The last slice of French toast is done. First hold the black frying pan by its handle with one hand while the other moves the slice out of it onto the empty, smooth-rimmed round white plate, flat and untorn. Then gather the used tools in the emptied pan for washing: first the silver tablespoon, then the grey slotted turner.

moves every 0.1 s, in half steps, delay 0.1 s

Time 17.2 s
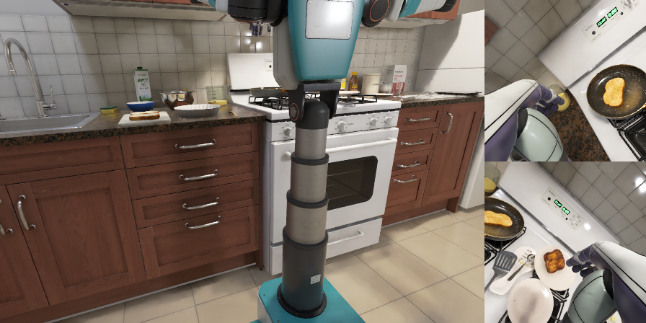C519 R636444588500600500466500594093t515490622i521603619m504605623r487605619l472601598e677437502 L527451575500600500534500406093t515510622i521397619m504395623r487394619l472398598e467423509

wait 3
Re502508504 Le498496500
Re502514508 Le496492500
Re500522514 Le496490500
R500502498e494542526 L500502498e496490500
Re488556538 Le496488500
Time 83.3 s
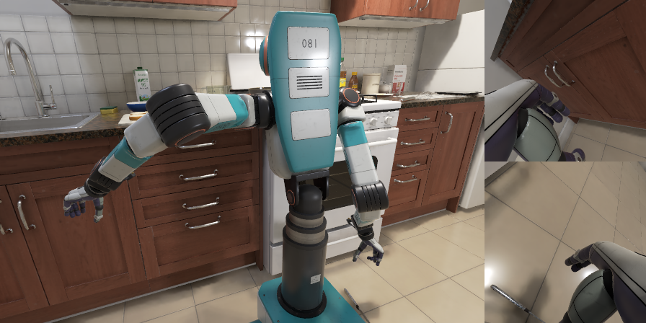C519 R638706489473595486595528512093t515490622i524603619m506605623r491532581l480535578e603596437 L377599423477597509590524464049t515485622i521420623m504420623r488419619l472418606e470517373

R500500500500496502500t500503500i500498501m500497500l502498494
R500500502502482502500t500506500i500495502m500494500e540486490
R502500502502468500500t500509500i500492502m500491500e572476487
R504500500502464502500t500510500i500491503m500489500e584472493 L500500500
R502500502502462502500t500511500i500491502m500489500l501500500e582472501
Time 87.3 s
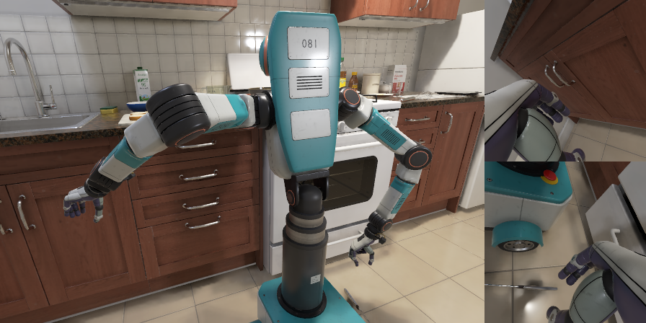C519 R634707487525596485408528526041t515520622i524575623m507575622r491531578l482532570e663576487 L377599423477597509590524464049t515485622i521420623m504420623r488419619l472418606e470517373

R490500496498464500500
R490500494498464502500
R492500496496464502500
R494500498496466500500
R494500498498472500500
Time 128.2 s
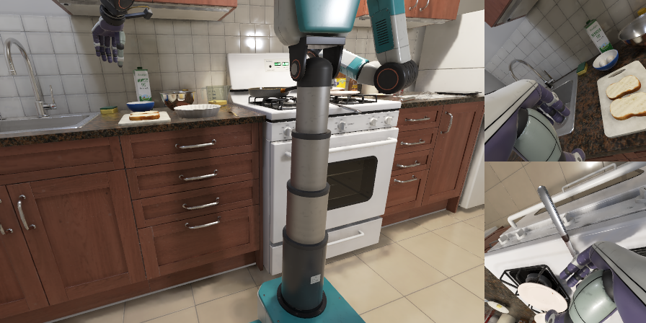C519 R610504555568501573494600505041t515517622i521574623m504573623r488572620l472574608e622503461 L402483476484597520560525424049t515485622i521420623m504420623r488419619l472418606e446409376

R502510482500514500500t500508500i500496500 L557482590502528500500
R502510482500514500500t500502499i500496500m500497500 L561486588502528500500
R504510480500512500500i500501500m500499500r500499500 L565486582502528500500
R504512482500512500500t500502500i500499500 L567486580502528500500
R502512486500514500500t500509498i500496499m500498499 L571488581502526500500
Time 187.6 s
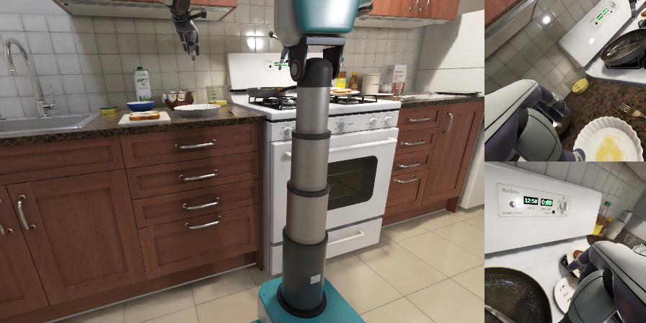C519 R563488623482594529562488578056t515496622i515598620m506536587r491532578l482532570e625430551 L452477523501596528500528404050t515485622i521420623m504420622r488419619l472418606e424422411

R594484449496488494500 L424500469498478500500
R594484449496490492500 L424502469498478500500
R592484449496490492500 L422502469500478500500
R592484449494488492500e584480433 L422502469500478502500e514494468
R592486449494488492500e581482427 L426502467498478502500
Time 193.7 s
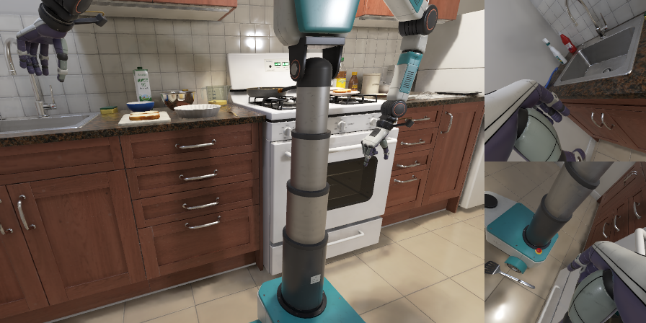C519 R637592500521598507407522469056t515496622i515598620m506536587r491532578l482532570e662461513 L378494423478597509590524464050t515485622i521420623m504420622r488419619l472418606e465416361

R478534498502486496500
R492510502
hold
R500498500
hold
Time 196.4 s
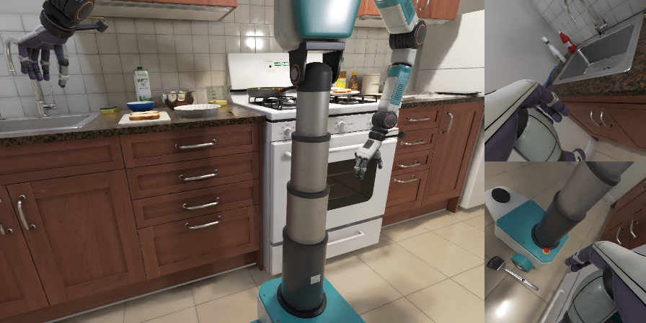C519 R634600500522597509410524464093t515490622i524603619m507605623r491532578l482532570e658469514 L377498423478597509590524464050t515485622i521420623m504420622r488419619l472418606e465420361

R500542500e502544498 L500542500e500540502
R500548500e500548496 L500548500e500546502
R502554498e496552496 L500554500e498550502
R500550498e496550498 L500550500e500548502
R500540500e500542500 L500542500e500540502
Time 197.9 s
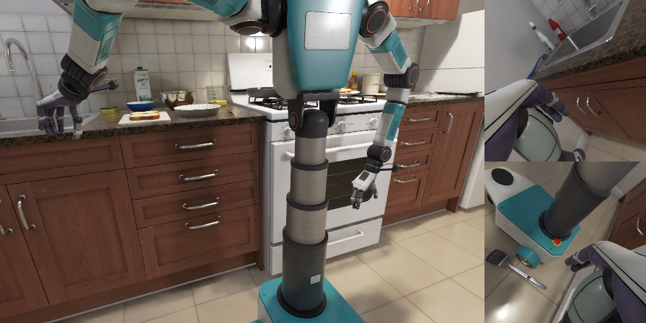C519 R634637500522597508410524464093t515490622i524603619m507605623r491532578l482532570e658507514 L377535423478597509590524464050t515485622i521420623m504420622r488419619l472418606e465456363

R500538500e502538502 L502538498e502536504
R500540500e504540500 L502538500e500536504
R502542500e502544500 L500542500498500500500e500540504
R502542498e502542500 L500542500e500540506
R500540500e502540502 L500540500e500538506
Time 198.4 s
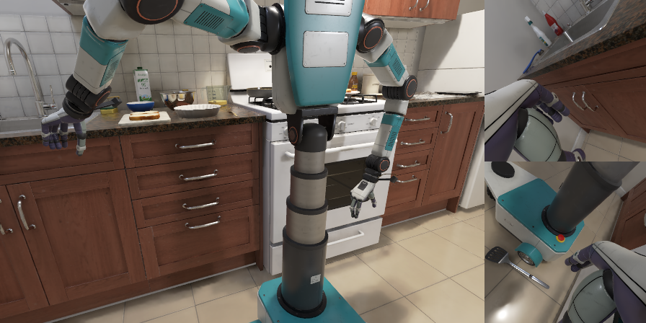C519 R634647500522597508410524464093t515490622i524603619m507605623r491532578l482532570e659516514 L378545422478597508590524464050t515485622i521420623m504420622r488419619l472418606e465464364

R500542500e502542500 L500542500e502540504
R500540500e502542500 L500542500e502540506
R500538498e502540502 L500540500e502536506
R500540500e500542502 L500540500e502538506
R500540500e500542500 L500538500e502538506
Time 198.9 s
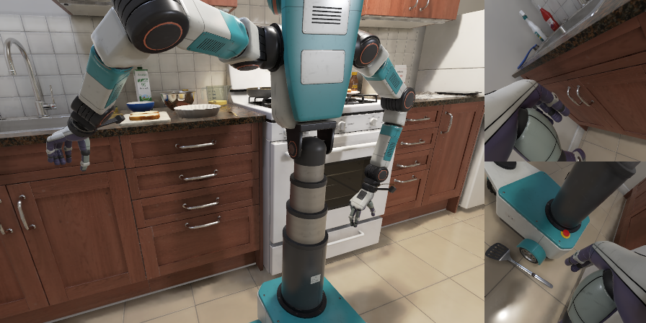C519 R634659500522597508410524464093t515490622i524603619m507605623r491532578l482532570e659527514 L377557423478597508590524464050t515485622i521420623m504420622r488419619l472418606e465475366

R500538498e502540500 L500538498e502536506
R500540500e502540502 L500538498e502536506
R498542500e502542502 L500540500e502538506
R500540500e502542502 L500540502e502538508
R502542498e502542500 L500542500e502540508
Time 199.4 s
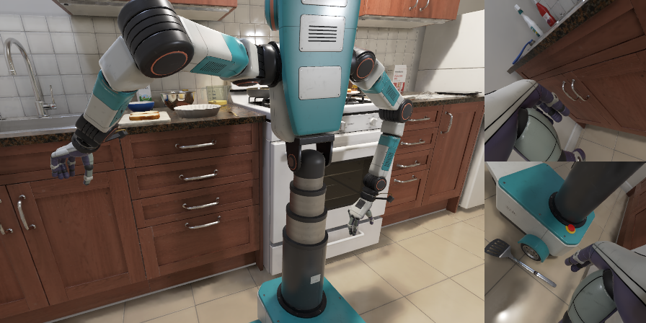C519 R634670500522597509410524464093t515490622i524603619m507605623r491532578l482532570e659539515 L377567422478597508590523464050t515485622i521420623m504420622r488419619l472418606e466485367

R500540498e502542500 L500542498e502538508
R500540500e502540500 L500542500e504538508
R500540504e502540504 L500540498e504538506
R500540502e500542504 L502540498e504538508
R498540502e502540502 L500540500e504536508
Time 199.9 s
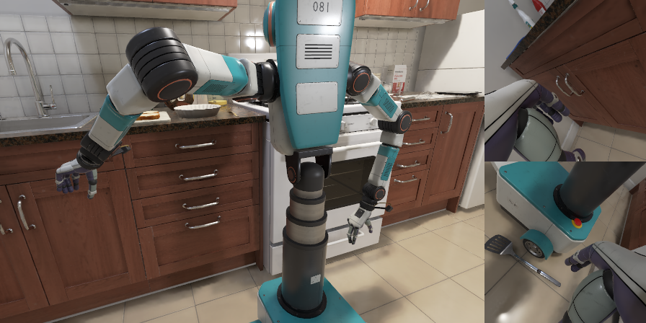C519 R634682500522597508410524464093t515490622i524603619m507605623r491532578l482532570e660552515 L377580422478597508590523464050t515485622i521420623m504420622r488419619l472418606e467498370

R500542500e502542500 L500542500e504538508
R500540500e502542500 L500540498e504538508
R500536500e504536500 L500534500e504534510
R500530500e508532502 L500528502e504526510
R500524500e506524502 L500522502502500500500e504520510
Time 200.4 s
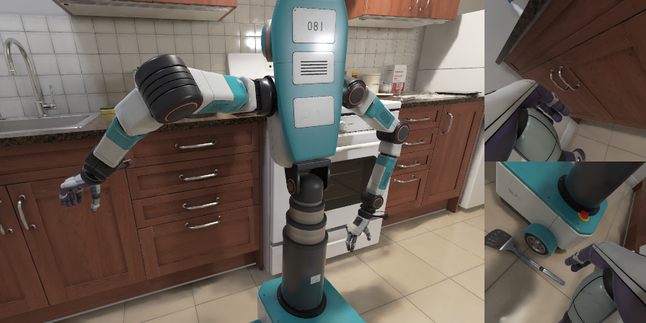C519 R634692500522597508410524463093t515490622i524603619m507605623r491532578l482532570e660561515 L377590422478597508590523464050t515485622i521420623m504420622r488419619l472418606e468506372

R500516500e504516500 L500516500e502516504
R500510502e500510498 L500510498
Re500504498
hold
hold
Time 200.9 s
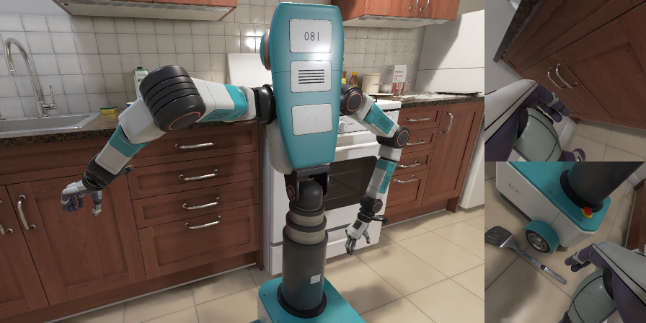C519 R634696500522597509410524464093t515490622i524603619m507605623r491532578l482532570e661565516 L377594423478597509590524464050t515485622i521420623m504420622r488419619l472418606e468509373

R500500500
R500504500 L500506500
R500514498e500516500 L500516500e500516504
R500530496e500530502 L500530500e502526508
R502542496e500542502 L500542500498500500500e502538510
R502550498500500498500e496550500 L500550500e504548510
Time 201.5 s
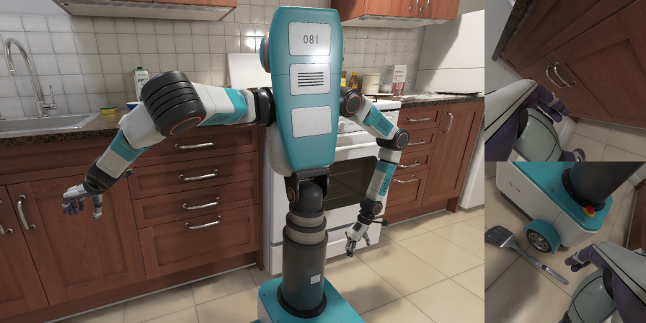C519 R634701500522597508410524464093t515490622i524603619m507605623r491532578l482532570e661571516 L377598423478597509590524464050t515485622i521420623m504420622r488419619l472418606e468515374

R500550498e496550500 L500550498e504546510
R500542498e500544500 L500542500e504540512
R502542498e500542500 L500542500e504538512
R502542500e500542500 L500542500e502538512
R498540500e500540500 L500540500e502536512
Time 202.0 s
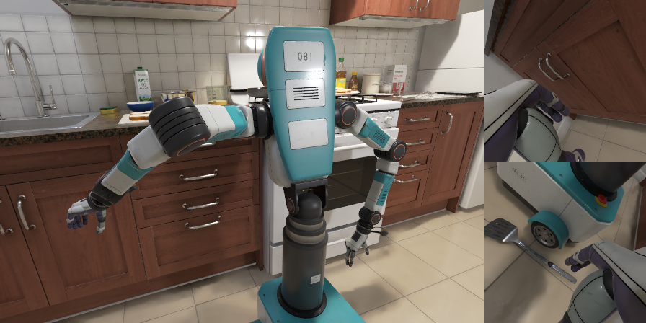C519 R634714499523597508410525464093t515490622i524603619m507605623r491532578l482532570e660584516 L377611423478597508590523464050t515485622i521420623m504420622r488419619l472418606e469526377

R500536500e502538502 L502536498e504534512
R500540500e500540502 L502540498e504536512
R500540502e500540500 L500540500e502536514
R498538502e500540500 L498540500e500534514
R500532504e504534500 L500532502e498524516
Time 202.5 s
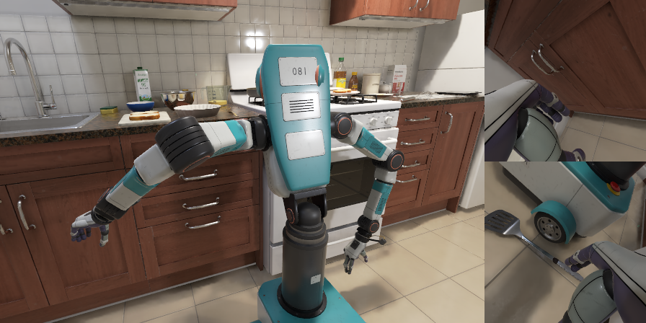C519 R634724499523597508410524463093t515490622i524603619m507605623r491532578l482532570e660593516 L378621422478597508590523464050t515485622i521420623m504420622r488419619l472418606e470534380

R500524504502500502500e506524502 L500522504502500500500e498512518
R500510504e504512500 L500508502
hold
hold
L500502496
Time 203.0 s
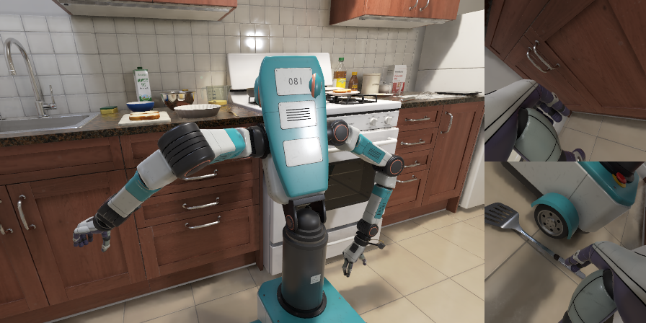C519 R634728500522597509410524464093t515490622i524603619m507605623r491532578l482532570e661598516 L377626423478597509590524464050t515485622i521420623m504420622r488419619l472418606e470537383

hold
R496502502t500502500i500498501m500498500
R482512508t500506500i500495502m500495500
R468520516502498500500t500509500i500492502m500491500
R460524520502498502500t500510500i500491503m500490500
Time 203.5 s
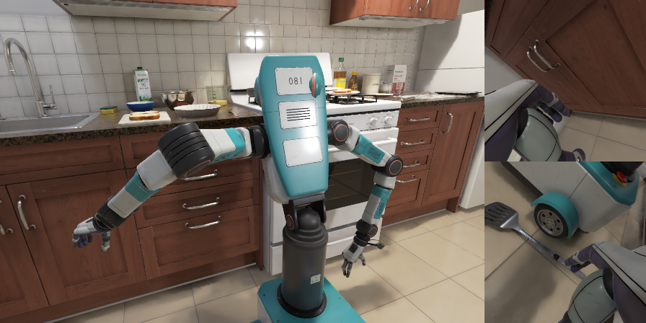C519 R632730501522597509410524464093t515492622i524601620m507603623r491532578l482532570e660599517 L377626422478597509590524464050t515485622i521420623m504420622r488419619l472418606e470537383

R460526522502498502500t500511500i500490502m500489500
R458528520502498502500t500511500i500492502m500489500
R458526520502498502500t500511500i500492501m500489500
R458526522502498502500t500509500i500491501m500489500 L500500500
R458526522t500506500i500490500m500489500
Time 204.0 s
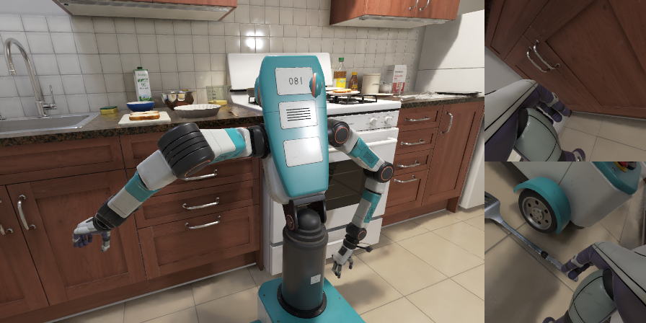C519 R621737506520597512410523462064t515508622i524588623m507586623r491532578l482532570e653607521 L377626423478597509590524464050t515485622i521420623m504420622r488419619l472418606e470537383

R456526520502498500500t500505500i500491500m500495500
R456528518504498502500t500505500i500493500m500495500
R458530512t500506500i500499500m500496500
R460532506502498502500t500506500i500497500
R458532502502498502500t500499499i500495499m500497499r500500499
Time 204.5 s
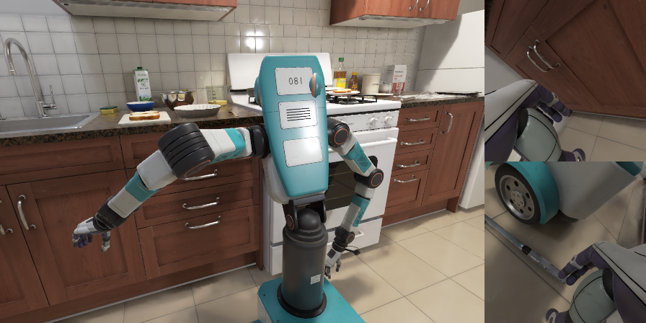C519 R609744511518597514410522462042t515518622i524576623m506575623r491532578l482532570e644615524 L377626423478597509590524464050t515485622i521420623m504420622r488419619l472418606e470537383

R460534496502498502500t500505498i499493499m500495499r500499496l501500498
R462534492502498502500t500502500i500499500m499500500r500499500l501501501
R466532490502498502500t500504500i499500500m500499500r500499500l501500501
R472526492t500500501i500503500m500503500r500500501
R480518494502500502500l500500501
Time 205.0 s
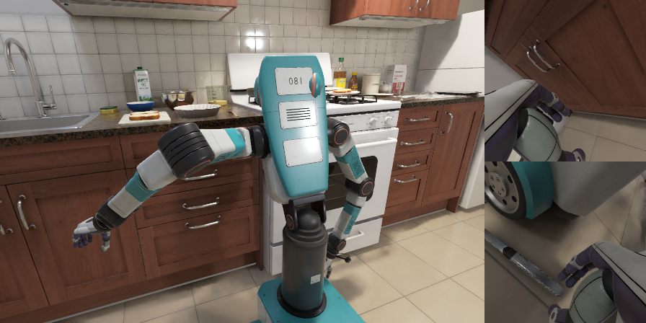C519 R598754511516597516411521460034t515523622i524572623m506571623r492531578l482532570e634624521 L377626423478597509590524464050t515485622i521420623m504420622r488419619l472418606e470537383

R490510496
hold
hold
R500498500
R500502500 L500500500
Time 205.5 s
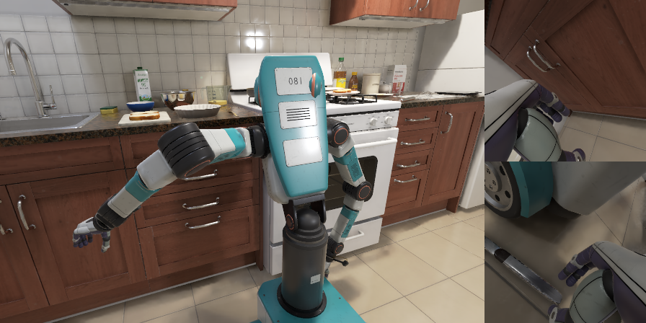C519 R596756510515597517411521460036t515522622i523573623m506573622r492531578l482532570e631627518 L378626422478597509590524464050t515485622i521420623m504420622r488419619l472418606e470537383

R500512500
R500520500
R500524500
R504522502
R516512506500506498500
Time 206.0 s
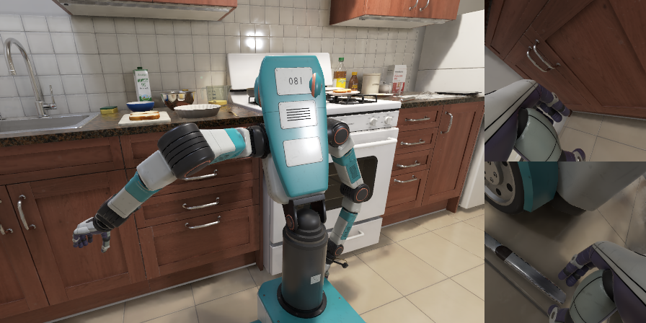C519 R596761510515597517411521460036t515522622i523573623m506574622r492531578l482532570e626631516 L377626423478597509590524464050t515485622i521420623m504420622r488419619l472418606e470537383

R530502510500512496500
R540498514500514494500
R540500516500514494500
R540500516500514494500
R542498514500514494500
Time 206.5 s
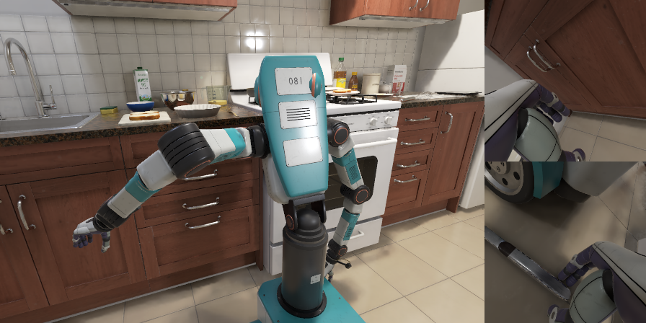C519 R603762513520597515408524469036t515522622i523574623m506574622r492531578l482532570e628630515 L377626422478597509590524464050t515485622i521420623m504420622r488419619l472418606e470537383

R542498514500514494500
R542500512500514496500
R542500512500514496500
R540498512500514496500
R538498512500512496500
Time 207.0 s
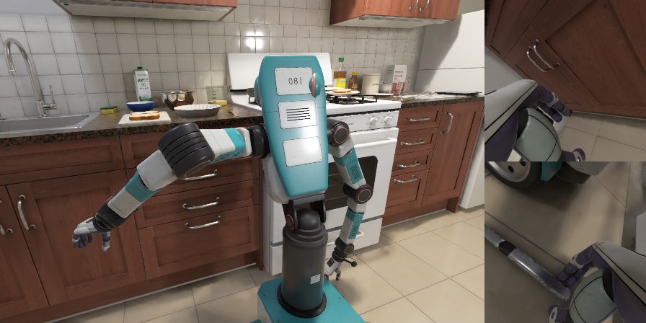C519 R615762517527596511406528482036t515522622i523574623m506574622r492531578l482532570e631629514 L377626423478597509590524464050t515485622i521420623m504420622r488419619l472418606e470537383

R532500510500510496500 L500500502
R516500506 L500500500
hold
hold
R500498500
